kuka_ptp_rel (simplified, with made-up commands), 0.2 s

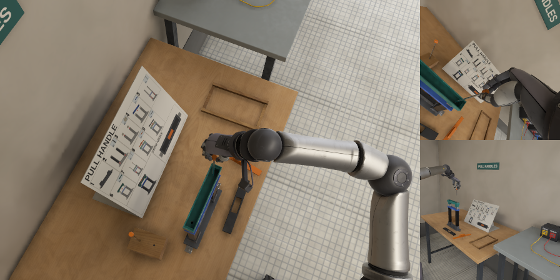R joints 129 53 70 90 -82 -65 22, 569 -187 428, 4 0 -100, 97 25 4, 7, tips 13 31 104, 18 50 106, 4 50 106, -8 34 55. Torso joints 783. Base. Camera 386 81 1349, 22 -30 -93, -78 -62 1

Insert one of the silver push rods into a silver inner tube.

PTP_REL {A1 -1.98, A2 1.98, A3 -2.84, A4 3.98, A5 -3.23, A6 4.91, A7 2.67}
GRIP(0.0)
